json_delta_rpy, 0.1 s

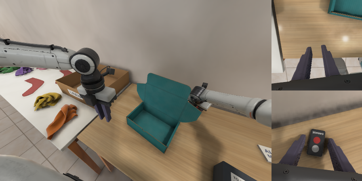R 722 -223 18, 52 -33 -79, -54 -84 0, 58. L 337 249 162, 0 0 -100, 0 -100 0, 25. Base. Camera 151 31 511, 74 28 -61, 36 -93 0

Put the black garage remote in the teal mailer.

{"right": {"position": {"x": -0.1, "y": 0.0, "z": -0.5}, "grip": 0.29}}
